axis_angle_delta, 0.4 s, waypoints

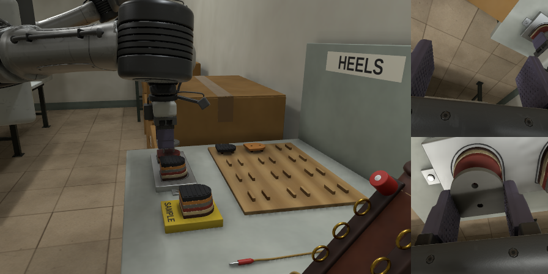R 362 -264 846, 0 0 -100, -31 -95 0, 50. L 447 -41 1083, 0 0 -100, 0 -100 0, 94. Base. Camera 63 -974 1091, 49 82 -30, 86 -51 0

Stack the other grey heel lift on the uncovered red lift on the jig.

right position: 0.0 0.0 -0.6; rotation: 0.09 -0.57 0.81 0.2; gripper: 4.0
left position: 0.0 0.0 0.0
base: 0.0 0.0 0.0
